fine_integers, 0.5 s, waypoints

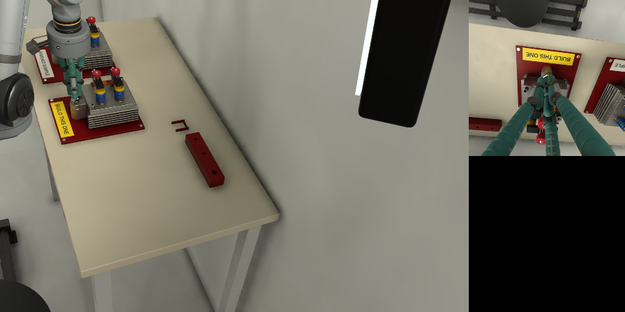R 398 252 945, 0 0 -100, -76 65 0, 9. Base. Camera 224 -830 1808, 40 59 -70, 89 -42 15
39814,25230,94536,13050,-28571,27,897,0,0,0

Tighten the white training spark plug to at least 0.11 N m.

39875,25297,94551,-2849,-31268,-21,0,-2,-12,1
